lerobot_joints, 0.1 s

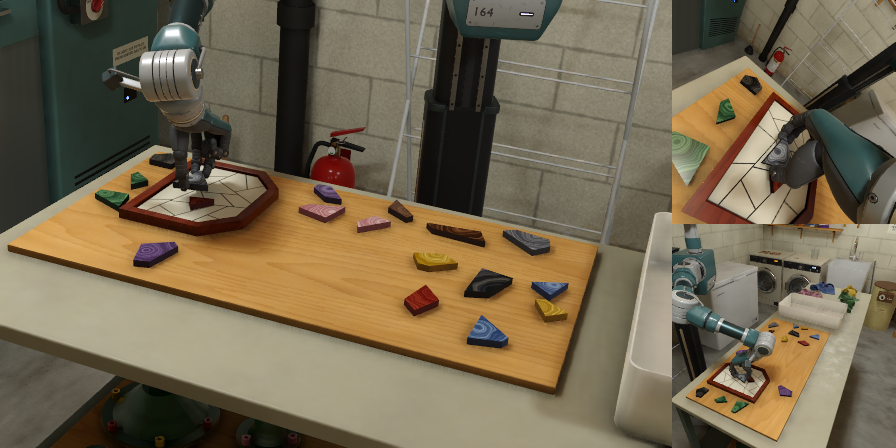R joints 88 72 -110 69 -73 105 16, 379 -503 60, -1 0 -100, -94 33 1, 42, tips 15 18 124, 24 75 125, 6 76 125, -10 42 60, -21 41 54. Torso joints 741. Base. Camera 1779 -362 656, -90 6 -43, 3 100 7
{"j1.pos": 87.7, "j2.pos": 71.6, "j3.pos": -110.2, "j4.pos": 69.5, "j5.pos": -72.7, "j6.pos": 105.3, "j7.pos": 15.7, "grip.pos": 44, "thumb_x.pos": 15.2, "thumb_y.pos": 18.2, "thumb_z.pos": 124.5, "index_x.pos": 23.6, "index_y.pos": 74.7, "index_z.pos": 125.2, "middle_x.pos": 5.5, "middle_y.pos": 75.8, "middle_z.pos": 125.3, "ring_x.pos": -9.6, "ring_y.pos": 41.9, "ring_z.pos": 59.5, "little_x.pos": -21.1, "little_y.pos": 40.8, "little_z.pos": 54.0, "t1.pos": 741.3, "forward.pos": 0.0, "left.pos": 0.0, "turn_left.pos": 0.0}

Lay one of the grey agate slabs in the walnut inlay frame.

{"j1.pos": 87.7, "j2.pos": 71.5, "j3.pos": -110.2, "j4.pos": 69.2, "j5.pos": -72.7, "j6.pos": 105.2, "j7.pos": 15.6, "grip.pos": 28, "thumb_x.pos": 14.2, "thumb_y.pos": 22.2, "thumb_z.pos": 124.5, "index_x.pos": 22.8, "index_y.pos": 74.2, "index_z.pos": 125.2, "middle_x.pos": 6.4, "middle_y.pos": 72.1, "middle_z.pos": 124.4, "ring_x.pos": -9.7, "ring_y.pos": 41.9, "ring_z.pos": 59.3, "little_x.pos": -20.7, "little_y.pos": 41.0, "little_z.pos": 53.5, "t1.pos": 741.3, "forward.pos": 0.0, "left.pos": 0.0, "turn_left.pos": 0.0}
